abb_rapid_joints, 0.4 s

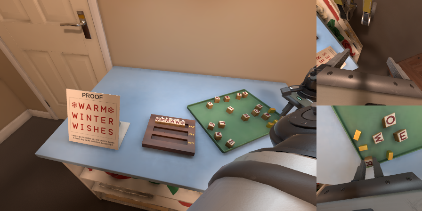R joints 45 112 -98 69 -50 52 -122, 97 -714 37, 0 0 -100, 90 -43 0, 21. L joints -21 132 46 133 -49 76 -118, 283 189 277, 0 0 -100, 0 100 0, 110. Torso joints 355. Base. Head -37 43. Camera 106 -50 474, 58 -44 -68, -61 -79 0
T_ROB_R: MoveAbsJ [45.2,111.6,-98.2,69.2,-50.0,52.5,-122.1], vmax, fine, tool0;
T_ROB_R: g_MoveTo 20.9;
T_ROB_L: MoveAbsJ [-20.8,132.4,46.3,132.5,-49.0,76.1,-117.9], vmax, fine, tool0;
T_ROB_L: g_MoveTo 110.0;
Set_torso [355.5];
Set_base [0.0,0.0,0.0];
Set_head [-37.4,43.0];

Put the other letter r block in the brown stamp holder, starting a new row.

T_ROB_R: MoveAbsJ [44.2,117.1,-91.4,75.0,-54.5,56.7,-117.2], vmax, fine, tool0;
T_ROB_R: g_MoveTo 11.9;
